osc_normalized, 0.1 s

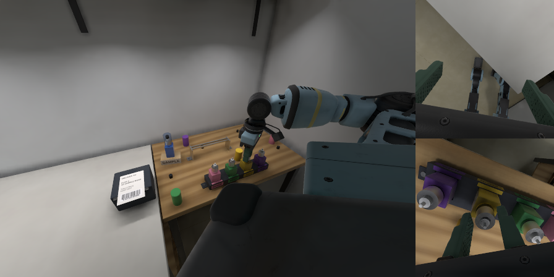R 275 -511 91, 1 0 -100, 0 100 0, 34. L 442 134 272, 0 0 -100, 0 -100 0, 110. Head -57 34. Camera 183 -74 460, 45 -69 -57, -84 -54 0

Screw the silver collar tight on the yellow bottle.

[0.000, 0.000, 0.000, 0.000, 0.000, 0.000, 0.98, 0.000, 0.000, 0.000, 0.000, 0.000, 0.000, -1.00, 0.000, 0.000]
